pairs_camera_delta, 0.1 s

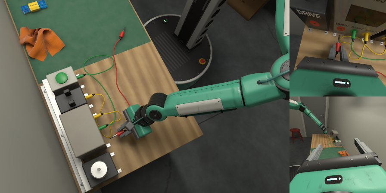R -262 -740 721, 9 97 -22, -87 -3 -50, 110. L -85 133 851, -62 48 62, -45 -86 22, 15. Base. Camera 1706, 11 -30 -95

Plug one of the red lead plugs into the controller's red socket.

R: position x=+0 y=+0 z=+0 | L: position x=-13 y=+4 z=-6 rotation rx=+0.0 ry=-0.1 rz=+0.6 grip=-15 | base forward=+0 left=+0 turn_left=+0.0
